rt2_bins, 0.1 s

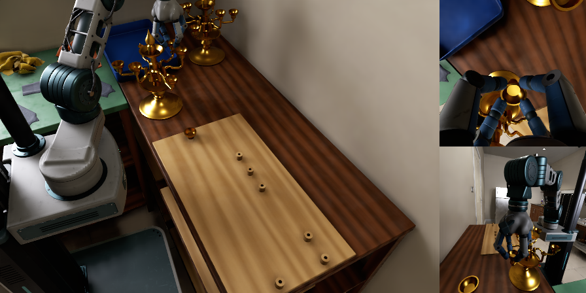R 451 493 218, 0 -2 -100, 32 -95 2, 35, tips 0 -25 156, 28 0 156, 0 29 157, -27 0 157. Base. Camera 223 -656 853, 24 65 -72, 94 -35 -1

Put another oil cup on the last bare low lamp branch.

0 128 128 126 127 128 128 222 128 128 128 128 128 128 128 128 128 128 128 128 128 128 128
